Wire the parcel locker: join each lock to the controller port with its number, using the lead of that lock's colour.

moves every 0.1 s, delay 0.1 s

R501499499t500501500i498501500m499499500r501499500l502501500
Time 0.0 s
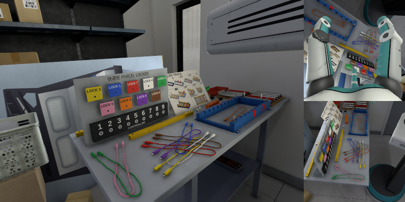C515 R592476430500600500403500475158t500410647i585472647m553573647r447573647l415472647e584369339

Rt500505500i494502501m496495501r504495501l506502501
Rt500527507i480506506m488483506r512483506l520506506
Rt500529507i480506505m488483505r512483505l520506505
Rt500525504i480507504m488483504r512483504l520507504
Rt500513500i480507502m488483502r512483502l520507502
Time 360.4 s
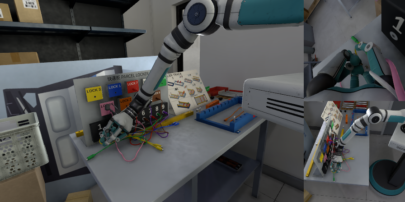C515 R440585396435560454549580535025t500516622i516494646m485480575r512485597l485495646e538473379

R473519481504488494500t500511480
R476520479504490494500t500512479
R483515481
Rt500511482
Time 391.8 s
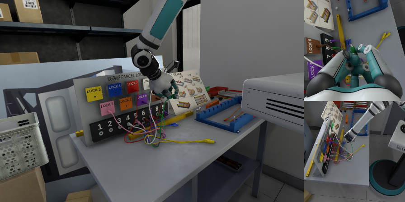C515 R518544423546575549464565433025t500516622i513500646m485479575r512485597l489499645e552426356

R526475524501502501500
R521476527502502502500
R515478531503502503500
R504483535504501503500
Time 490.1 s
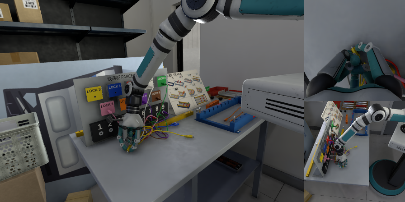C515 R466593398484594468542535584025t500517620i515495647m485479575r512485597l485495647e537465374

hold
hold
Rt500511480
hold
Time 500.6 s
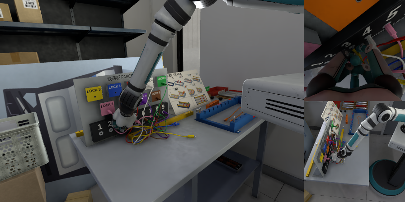C515 R453582427466574558550567445025t500516620i515500647m485479574r512485597l492500643e533457362

R501498499
R500498501
R500498502
R500498502
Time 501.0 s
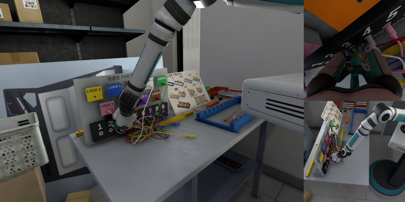C515 R453582428466574558550567445025t500516621i515500647m485479574r512485597l492500643e533457362

R500498501
hold
hold
R502499498
R503499496
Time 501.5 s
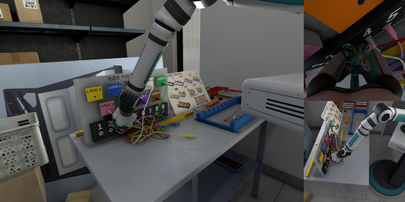C515 R453582428466574558550567445025t500516621i515500647m485479574r512485597l492500643e533457362

R503499496
R501499497
R500499499
R500499501
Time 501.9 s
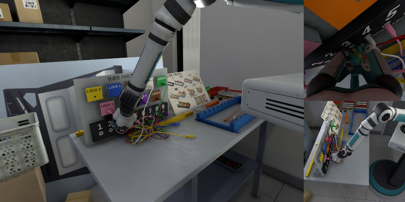C515 R453582427466574558550567445025t500517620i515500647m485479574r512485597l492500643e532457361

R500499502
R500499502
R500498501
hold
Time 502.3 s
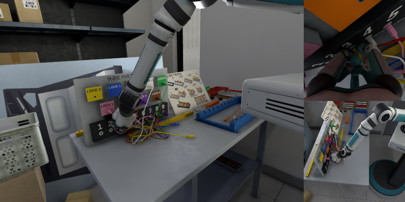C515 R453582428466574558550567445025t500516621i515500647m485479574r512485597l492500643e532457362

hold
R502499498
R505499495
R506500493
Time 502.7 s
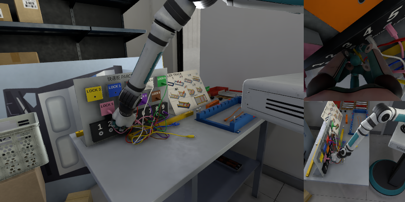C515 R453582427466574558550567445025t500517620i515500647m485479574r512485597l492500643e532457362

R506500493
R504499496
hold
hold
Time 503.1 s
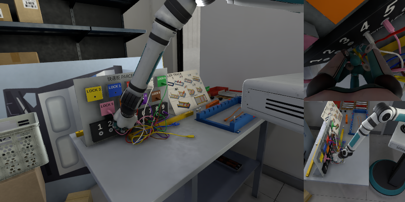C515 R455583425466574558550567445025t500516621i515500647m485479574r512485597l492500643e533456361

R500498502
R499498504
R498498504
R498498504
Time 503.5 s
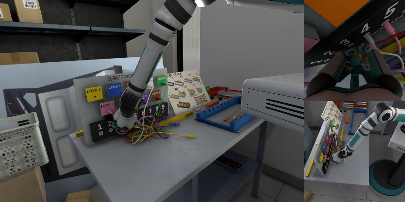C515 R454582427466574559550567445025t500517621i515500647m485479574r512485597l492500643e533456362

R498499503
R499499502
R499498501
R500498501
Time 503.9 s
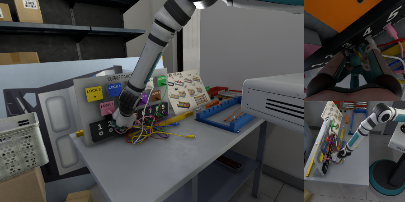C515 R453582428466574558550567445025t500516621i515500647m485479574r512485597l492500643e532457362

hold
hold
R502499498
R503499497
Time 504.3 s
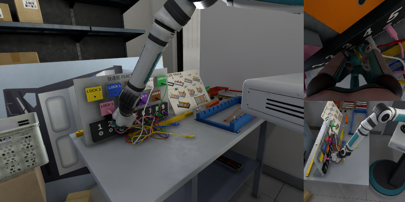C515 R453582428466574558550567445025t500516621i515500647m485479574r512485597l492500643e533457362

R503499497
R502498498
R501498499
R500498500
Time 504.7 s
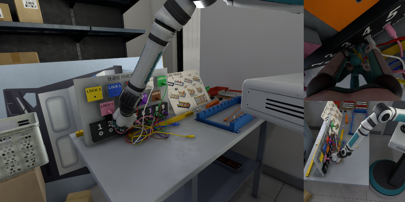C515 R453582427466574558550567445025t500516620i515500647m485479574r512485597l492500643e533457362

R500498501
R499498502
hold
hold
